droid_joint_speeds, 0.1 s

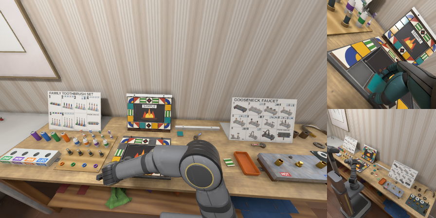R joints -25 29 49 108 -71 62 110, 323 367 26, 2 -2 -100, 100 0 2, 39, tips 13 13 104, 18 64 105, 3 65 105. Torso joints 364. Base. Camera 28 165 615, 83 5 -55, 7 -100 0

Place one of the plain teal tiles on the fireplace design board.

[0.03, -0.08, 0.04, -0.02, 0.10, 0.03, -0.09, 0.70, 0.000, 0.000, 0.000, 0.000, 0.000, 0.000, 0.000, 0.000, 0.000, 0.000, 0.000, 0.000, 0.00]
